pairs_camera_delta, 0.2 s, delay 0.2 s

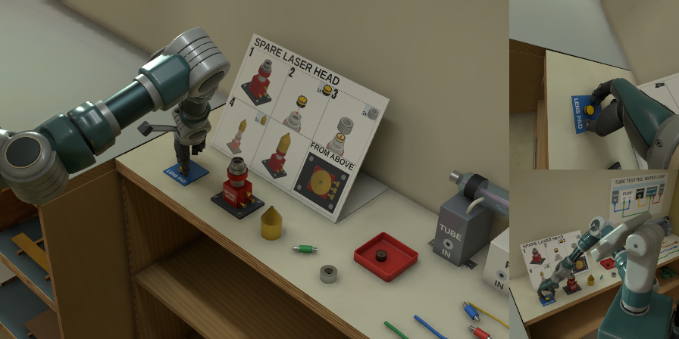R -168 -11 2027, -1 80 60, -14 -59 79, 38, tips 15 20 124, 24 73 125, 6 74 126, -10 41 66, -22 39 59. Base. Camera 1222, 1 -80 -59

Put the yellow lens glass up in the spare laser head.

position x=+0 y=+4 z=+4 rotation rx=-0.2 ry=-0.2 rz=-0.6 grip=-27 thumb thumb_x=+0 thumb_y=+14 thumb_z=+0 index index_x=+0 index_y=-15 index_z=+0 middle middle_x=+0 middle_y=-15 middle_z=+0 ring ring_x=+0 ring_y=+0 ring_z=+0 little little_x=+0 little_y=+0 little_z=+0 | base forward=+0 left=+0 turn_left=+0.0
